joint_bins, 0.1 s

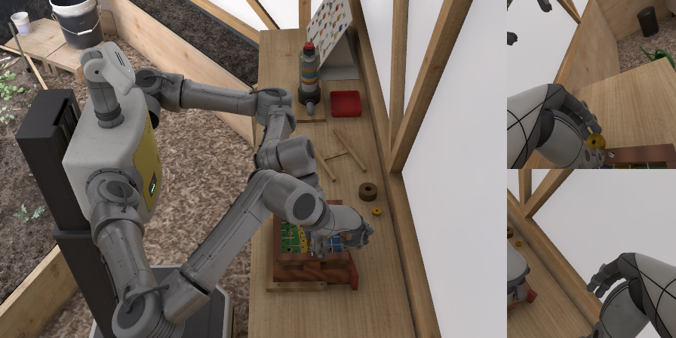R joints 65 85 -32 111 93 -80 24, 612 -384 342, 0 0 -100, 94 34 0, 66, tips 12 10 134, 25 92 135, 7 92 135, -11 43 71. L joints 82 13 -58 96 63 -74 32, 565 -238 182, 0 0 -100, -43 90 0, 20, tips 16 -32 134, 26 -68 135, 7 -69 135, -11 -46 60. Torso joints 647. Base. Camera 517 -1117 1268, -7 73 -69, 100 3 -7

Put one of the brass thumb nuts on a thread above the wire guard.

128 128 128 128 128 128 128 162 128 128 128 128 128 128 128 128 128 128 128 128 128 128 127 128 128 129 128 12 128 128 128 128 128 128 128 128 128 128 128 128 128 128 128 128
